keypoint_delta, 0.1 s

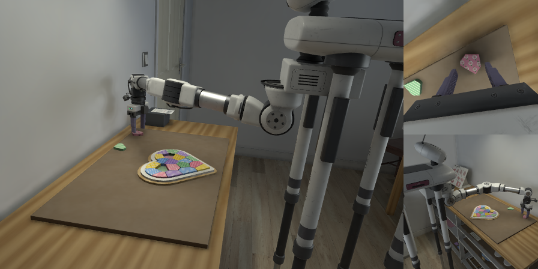R -273 462 1351, 1 100 -1, 39 1 92, 64. Base. Camera 1332, 2 33 94, 100 -7 0

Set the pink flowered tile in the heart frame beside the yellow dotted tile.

R498504501499500501500500500 B500500500
